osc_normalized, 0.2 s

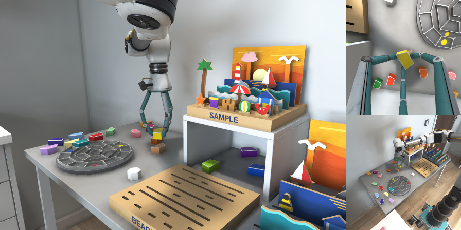R 631 61 82, 0 0 -100, 29 96 0, 40, tips 0 -25 199, 24 14 199, -22 12 199. Base. Camera 110 -581 346, 65 72 -24, 74 -67 -2

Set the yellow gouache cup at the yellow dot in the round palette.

[-0.132, 0.263, 0.003, 0.007, -0.005, 0.420, 0.71, 0.000, 0.000, 0.000, 0.000, 0.000, 0.000, 0.000, 0.000, 0.000, 0.000, 0.000, 0.000]
